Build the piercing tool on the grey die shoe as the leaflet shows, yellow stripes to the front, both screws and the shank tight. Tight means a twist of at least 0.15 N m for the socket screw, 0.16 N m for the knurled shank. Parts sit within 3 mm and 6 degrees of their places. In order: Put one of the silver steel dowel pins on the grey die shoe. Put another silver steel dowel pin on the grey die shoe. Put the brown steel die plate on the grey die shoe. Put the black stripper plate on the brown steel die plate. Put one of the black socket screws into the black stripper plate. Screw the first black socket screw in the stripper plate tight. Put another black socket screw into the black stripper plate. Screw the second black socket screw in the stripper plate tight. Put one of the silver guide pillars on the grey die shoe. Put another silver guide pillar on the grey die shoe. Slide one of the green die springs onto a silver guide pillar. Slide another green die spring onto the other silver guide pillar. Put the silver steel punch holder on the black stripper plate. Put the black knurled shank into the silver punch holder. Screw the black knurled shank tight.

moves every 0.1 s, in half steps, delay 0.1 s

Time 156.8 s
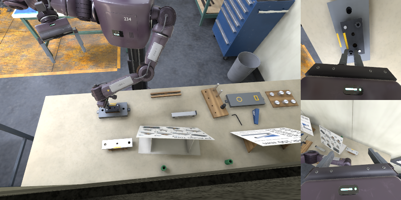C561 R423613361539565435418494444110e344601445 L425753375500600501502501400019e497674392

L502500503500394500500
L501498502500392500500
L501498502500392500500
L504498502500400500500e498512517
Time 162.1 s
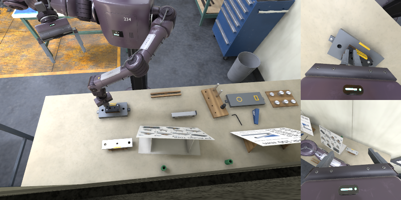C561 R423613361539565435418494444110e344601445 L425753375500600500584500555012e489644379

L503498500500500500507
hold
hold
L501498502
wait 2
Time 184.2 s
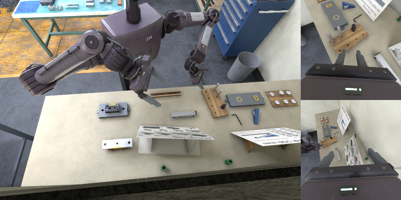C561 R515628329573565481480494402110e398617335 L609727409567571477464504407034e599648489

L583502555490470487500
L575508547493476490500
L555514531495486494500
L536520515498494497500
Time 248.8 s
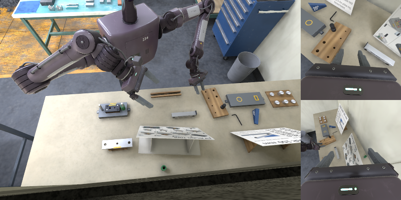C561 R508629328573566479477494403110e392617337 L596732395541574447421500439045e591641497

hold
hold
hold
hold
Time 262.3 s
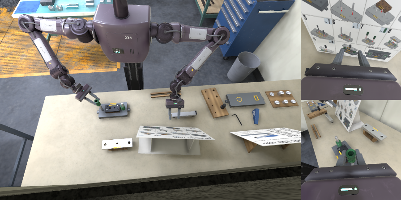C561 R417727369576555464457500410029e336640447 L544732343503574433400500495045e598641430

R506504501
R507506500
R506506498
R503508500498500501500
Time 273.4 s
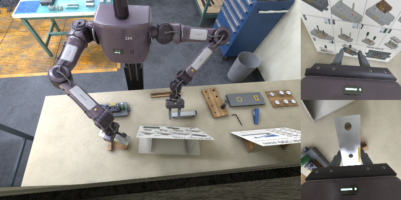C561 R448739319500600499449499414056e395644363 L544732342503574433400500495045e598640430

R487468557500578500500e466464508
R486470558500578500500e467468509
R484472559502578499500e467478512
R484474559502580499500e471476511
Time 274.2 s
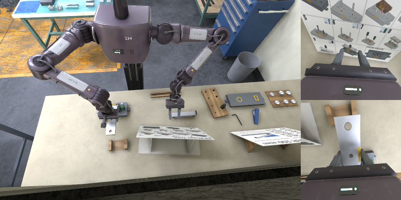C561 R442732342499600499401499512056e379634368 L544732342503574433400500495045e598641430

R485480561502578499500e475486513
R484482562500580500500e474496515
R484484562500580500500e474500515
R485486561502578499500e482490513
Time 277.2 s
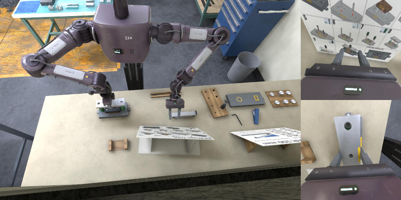C561 R436737372500600501491499600056e368640374 L544732342503574433400500495045e598641430

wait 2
R497492502
R494494502499500498500
R494498502
R495500504
R497502502
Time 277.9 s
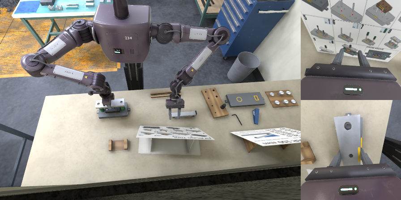C561 R435739372500600501491499600056e367640375 L544732342503574433400500495045e598641430

R498502501
R500500503
R500500503
R500500503e503496498
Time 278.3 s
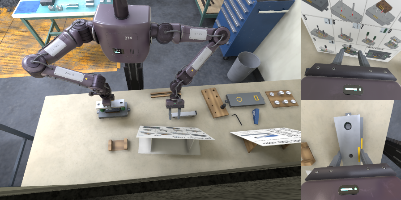C561 R435741372500600501491499600056e368642375 L544732342503574433400500495045e598641430

R500502503e505494496
R500500503
R500500503
R500500503
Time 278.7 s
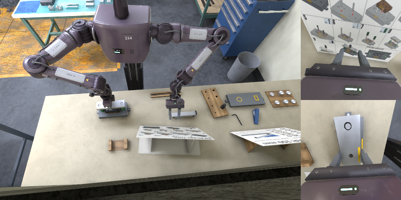C561 R435744372500600501491499600056e369642374 L544732342503574433400500495045e598641430

R498502504
R498502501
R498500501
R500500503
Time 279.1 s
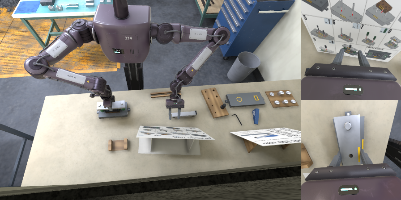C561 R435746372500600501491499600056e369644374 L544732342503574433400500495045e598641430

R500502503
R500502503
R498500504
R498498504
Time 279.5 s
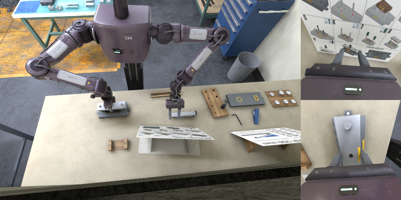C561 R435748372500600500491500600056e369645374 L544732342503574433400500495045e598641430

hold
R498498504500500500500
hold
hold
R498490501
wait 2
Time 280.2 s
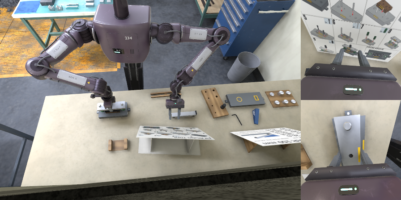C561 R435748372500600500491500600056e369645374 L544732342503574433400500495045e598641430

R500490503
R500500503499500498514
hold
R500500503500500500500
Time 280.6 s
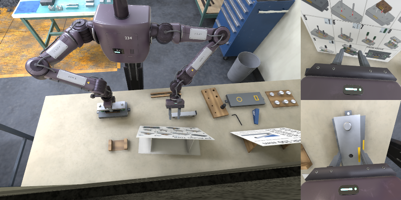C561 R435748372500600500491500600056e369645374 L544732343503574433400500495045e598641430

hold
hold
hold
R497498502
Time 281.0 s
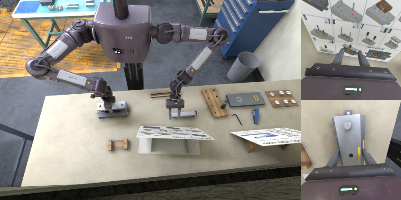C561 R435748372500600500491500600070e369645374 L544732342503574433400500495045e598641430

R497498502
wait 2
R497486502 L515500506501496504500
R497472502 L532500513502490509500
R496458501 L547500520504476519500
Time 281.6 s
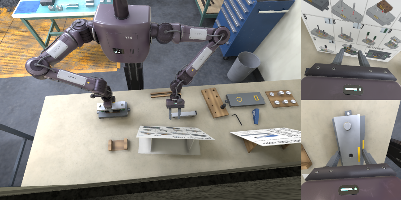C561 R435746372500600500491500600070e368644374 L546733343503575433400498493045e598639432

R490452497500496500500 L554502522507464530500
R468456487501482504500 L559500523509454538500
R445466473500466507500 L562500524511444544500
R424472462498454507500e465464533 L562500524512438546500
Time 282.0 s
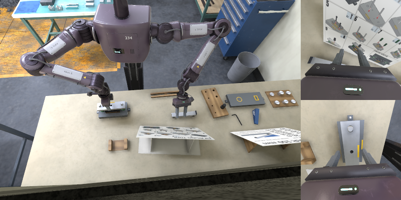C561 R430737369498600500481500598070e363637378 L559733348503579439410475464045e597632440

R409476455494446509500 L559500523513438545500
R404480454494442512500 L558498524512438543500
R402482455492438513500 L559498523513434540500
R402484455491434512500 L561498522511434539500
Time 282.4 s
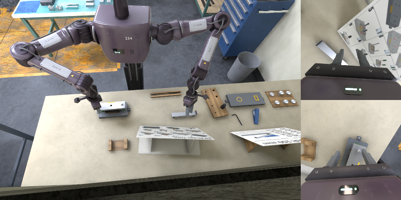C561 R408732358491599493438500578070e353632389 L574733353502586449457455422045e596628446

R405484456488432511500e451492569 L559498523513434538500
R405486459486428511500e448500584 L561498525513432535500e499502516
R407488462482426509500e448512601 L558498524512432533500
R414490472480428507500 L557498523511432532500
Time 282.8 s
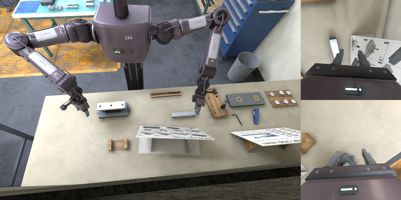C561 R390729349491598480409500542070e341632408 L586733357502590457506457410045e595628449

R425490479478428504500 L557496523511432529500
R435494486477430502500 L557496523512434526500
R442496496476432501500 L555498521512434523500
R451496504475430496500e497534610 L555500521512432523500
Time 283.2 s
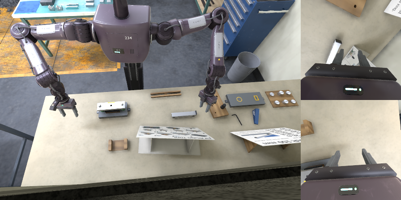C561 R374727345504593463401501490070e335642435 L599733362501594466558472424045e595629450

R455498513474428492500e506520588 L558500522512430523500
R463500525473428487500 L562500524513428520500
R473500535472432483500 L559500523514426519500
R481498539477438482500 L561498522515426516500
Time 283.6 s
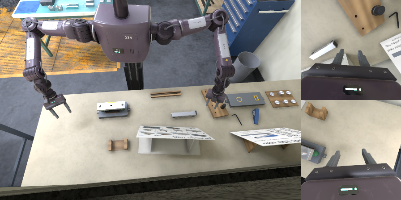C561 R365727348534583455420501440070e337645451 L612733367501597476593490465045e596631447

R489500538482448483500 L559500523514426515500
R497502532489460486500 L559502523512424513500
R499502526493472488500 L561502522513424510500
R501500514495486494500 L562504524513426508500
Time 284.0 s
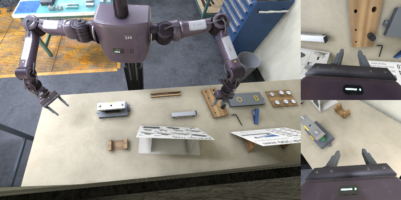C561 R363728356560571463447500415070e336644450 L627734372500599488596503528045e597634441

R502500509 L563508525515426506500
R501498504500498500500 L562512526514430505500
L558518524511440502500
L546524518507456500500
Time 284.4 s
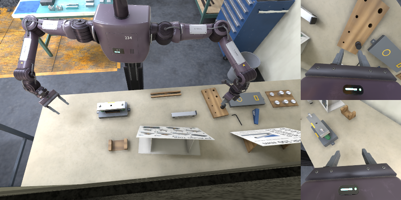C561 R363727357561571464450500414070e336644450 L639736376500600497572502569045e598639432

L528530511504474499500
L513528508503488500500
L504522505
L500512503
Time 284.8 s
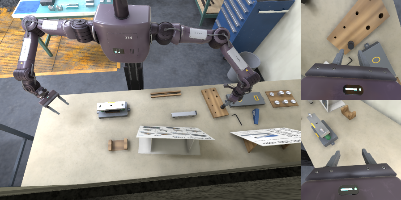C561 R363728357561571464450500414070e336644450 L645742378499600500558500581045e598643426

L498504501
hold
hold
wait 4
L497514502499500498500
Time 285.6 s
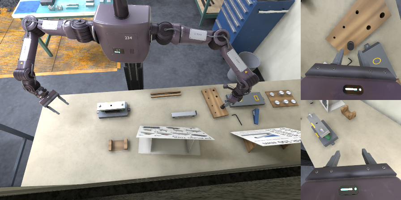C561 R363728357561571464450500414070e336644450 L645744378500600500559500581045e598643426

L495532504
R500500503 L495544504
L497548502
L498542501
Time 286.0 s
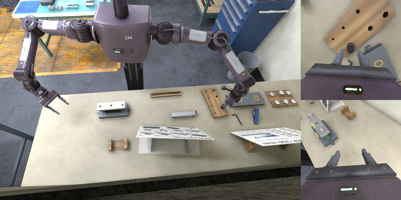C561 R363728357561571464450500414070e336644450 L644753378500600500559500581045e597646423

L498530501
L498514501
L500502503
hold
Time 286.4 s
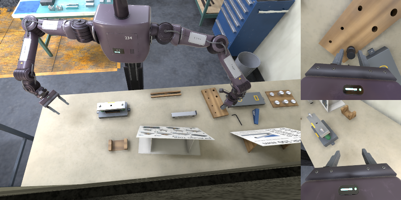C561 R363728357561571464450500414070e336644450 L644757378500600500559500581045e597648422

L498498504500500500460
L498500501500500500460
L498500501500500500460
hold
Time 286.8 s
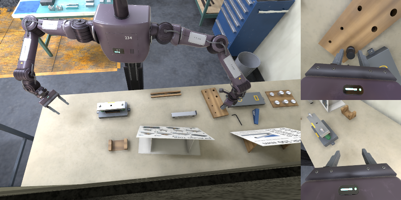C561 R363728357561571464450500414070e336644450 L644757378500600500559500581037e597648421

L500498503499500498470
hold
hold
hold
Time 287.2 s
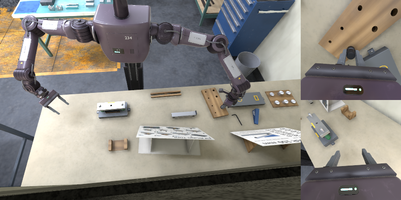C561 R363728357561571464450500414070e336644450 L644757378500600500559500581026e597647422

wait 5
L500496500
hold
hold
hold
L498482504
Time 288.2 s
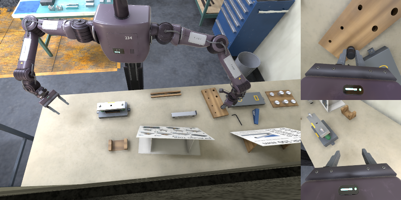C561 R363728357561571464450500414070e336644450 L645757378501600500559500581026e597648422

L496468501500502500500
L484460485500510500500
L467458465499518498500
L446464448499528498500
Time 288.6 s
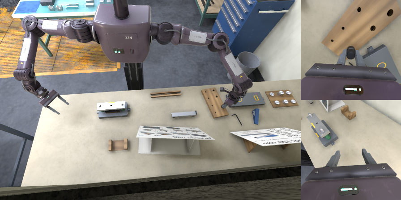C561 R363728357561571464450500414070e336644450 L641750374501600499565500576026e597644425

L431470437496536498500
L417476432496540498500
L412478438499540498500
L407480442497538500500
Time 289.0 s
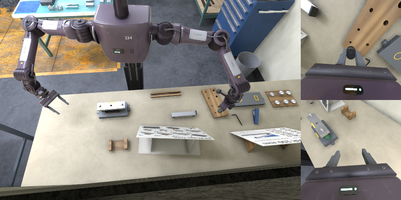C561 R363728357561571464450500414070e336644450 L627745361502600497582500558026e597644424

L403482447496536498500
L399482455497534500500
L397482462497532500500
L396484470497528500500
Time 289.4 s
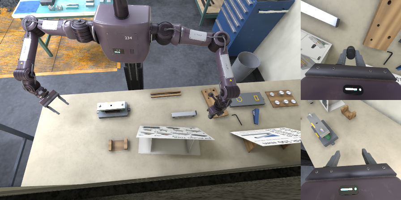C561 R363728357561571464450500414070e336644450 L602741349502600494595500531026e597644422

L392484475497526500500e498502477
Re499506498 L392486483498524501500e494502472
L390486487498524501500
L391486494500522500500
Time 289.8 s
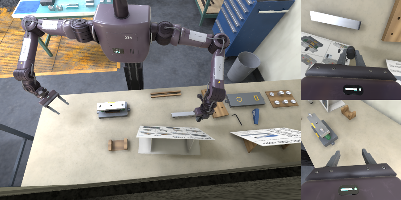C561 R363728357561571464449500414070e337645450 L579738344501600493599500512026e596645417

L390486497500520500500
L391486501498518501500
L389486505498518501500
L390486507500516500500
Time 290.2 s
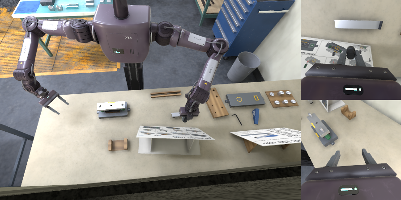C561 R363728357561571464450500414070e337645450 L554736344500600492600500497026e594648409

L391488511501516502500e473512440
L390488512501516502500e470504435
L391488514500516500500e466494431
L393488517500516500500e457482425
